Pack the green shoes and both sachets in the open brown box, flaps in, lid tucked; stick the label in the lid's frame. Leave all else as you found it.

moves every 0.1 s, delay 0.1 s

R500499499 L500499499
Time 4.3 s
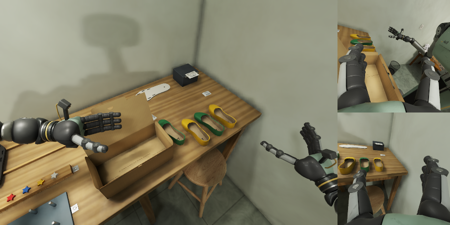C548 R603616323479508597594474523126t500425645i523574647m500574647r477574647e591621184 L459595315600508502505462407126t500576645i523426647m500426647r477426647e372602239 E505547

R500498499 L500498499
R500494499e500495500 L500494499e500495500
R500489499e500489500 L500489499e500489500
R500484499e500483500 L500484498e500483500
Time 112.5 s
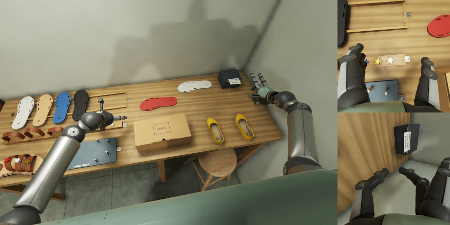C556 R621673396493567574494425566022t500479645i523602630m500519647r477600631e598619273 L424679361495581559600504503126t500576645i523426647m500426647r477426646e404624241 E490556

B526492509
B535489512
B537488512
B531490510
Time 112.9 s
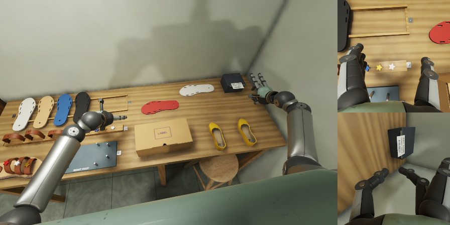C556 R621673397493566574494425566022t500479645i523602630m500519647r477600631e598619276 L424679362495581559600504503126t500576645i523426647m500426647r477426646e404624244 E490556

B518495506
hold
hold
hold
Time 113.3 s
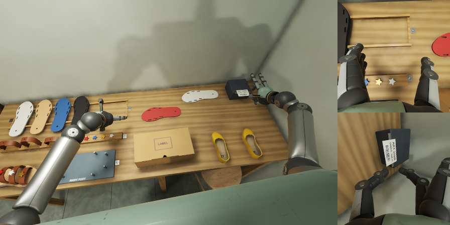C557 R621673394493567574494426567022t500479645i523602630m500519647r477600631e598619269 L423679359495581558600504503126t500576645i523426647m500426647r477426646e403623237 E490556

hold
hold
hold
hold
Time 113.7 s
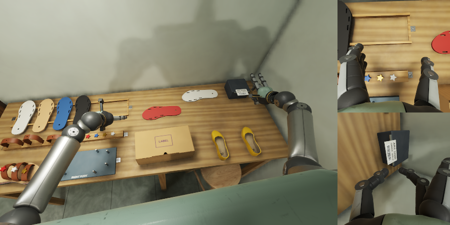C556 R621673396493567574494425566022t500479645i523602630m500519647r477600631e598618273 L423679361495581559600504503126t500576645i523426647m500426647r477426646e404624241 E490556

hold
hold
hold
R499506500
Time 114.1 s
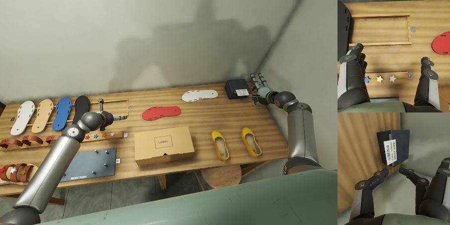C556 R621673396493567574494425566022t500479645i523602630m500519647r477600631e598619272 L424678361495581559600504503126t500576645i523426647m500426647r477426646e404624241 E490556

R499515502
R498519501
R498519501500500499500
R498515503
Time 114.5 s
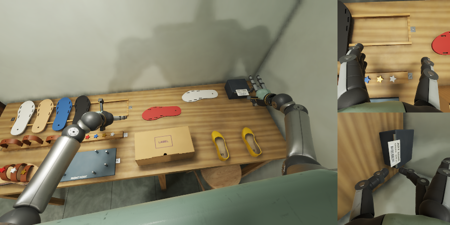C556 R621680396493567574494426567022t500479645i523602630m500519647r477600631e597618274 L424679361495581558600504503126t500576645i523426647m500426647r477426646e404624240 E490556

R498510505
R499505507
R499501508
R499499508
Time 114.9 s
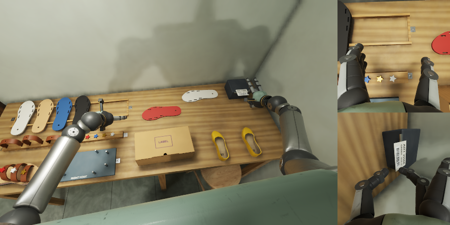C556 R620684400493567574494426566022t500479645i523602630m500519647r477600631e596616279 L424679361495581559600504503126t500576645i523426647m500426647r477426646e404624240 E490556

R499498506
R498498503
hold
hold
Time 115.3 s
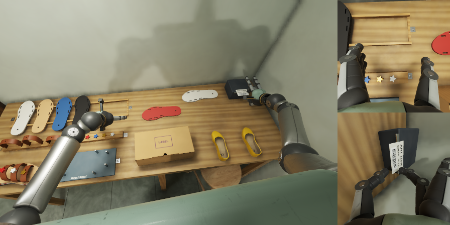C556 R620684402493567574494425566022t500479645i523602630m500519647r477600631e596615282 L424679361495581559600504503126t500576645i523426647m500426647r477426646e404624240 E490556

hold
Rt500503500m500496500r500502498
R499498499t500504500m500495500
R499497500m500495500
R499496500t500504500m500495500
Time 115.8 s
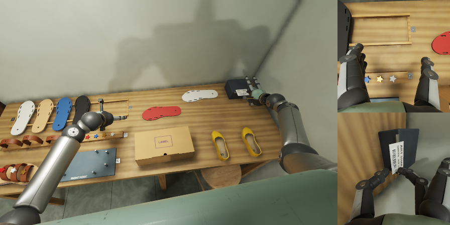C556 R620684403493567574494426566016t500482645i523602630m500515647r477599632e596615282 L424679361495581559600504503126t500576645i523426647m500426647r477426646e404624240 E490556

Rt500504500m500495500r500503497
R500497499t500504501m500495500
R500497499t500504501m500494500
R499496500t500504500m500494500
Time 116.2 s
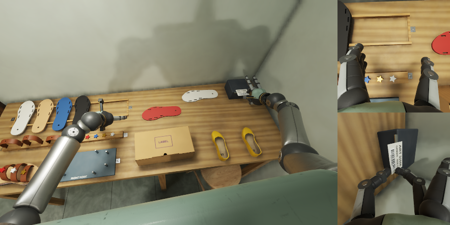C556 R620684403493567574494426566007t500486645i523602630m500510647r477599633e596615282 L424679361495581559600504503126t500576645i523426647m500426647r477426646e404624240 E490556

Rt500506500m500494500
Rt500506500
R499498499t500505500
Rt500502499m500496498
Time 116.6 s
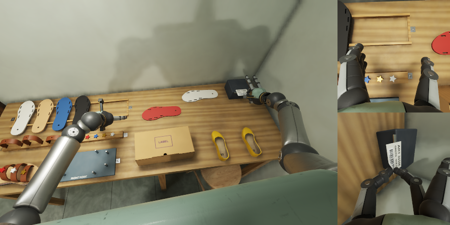C556 R620683403493567574494426566000t500490646i523602630m500507648r477599633e596615282 L424679361495581559600504503126t500576645i523426647m500426647r477426646e404624240 E490556

R499496500t500504497i500499500m500490495r500502498
R499494501t500507496i500496503m500486493r500499501
R499491502t500508496i500493506m500486493r500496503
R500488502t500509496i500494505r500494504
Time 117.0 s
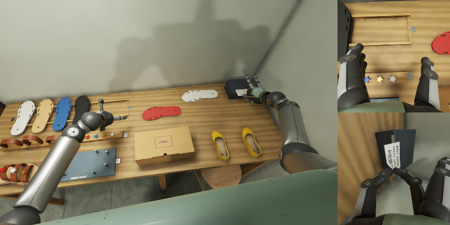C556 R619682404493567574494426567000t500490645i523595635m500505647r477597634e596614282 L424679361495581558600504503126t500576645i523426647m500426647r477426646e404624240 E490556

R500486503i500495503r500494504
R501483504i500496503m500488494r500493504
R501481504t500512495i500497502m500490496r500493504
R501478504t500511495i500496503m500499500r500493504
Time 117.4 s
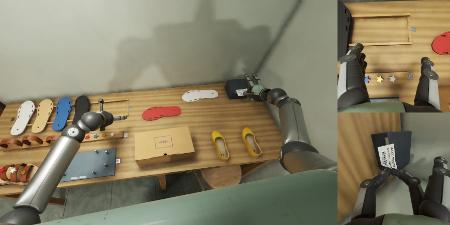C556 R619678405493568573494426567000t500486647i523591639m500497643r477588639e596614282 L423679361495581558600504503126t500576645i523426647m500426647r477426646e403624240 E490556

R499473503t500510496i500500499m500499500r500495503
R495469498501500500500t500511496i500503498m500499500r500499501
R481472487i500504497m500497499r500501499
R467477475501499501500r500502499
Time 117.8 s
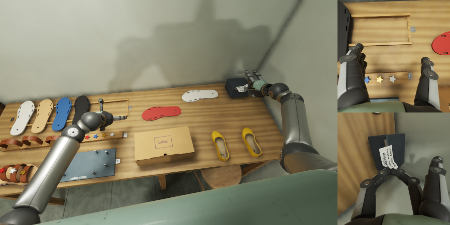C556 R615668404493567574494426567000t500488647i523590639m500499645r477585642e596616278 L423679360495581558600504503126t500576645i523426647m500426647r477426646e403623239 E490556

R456493468500498502500i500504497r500502499
R454496469i500504497r500502499 L500499499
R453496470500499502500r500502499e478520468 L503498499500503501500
R454494470500498502500e477517469 L506495496500507502500
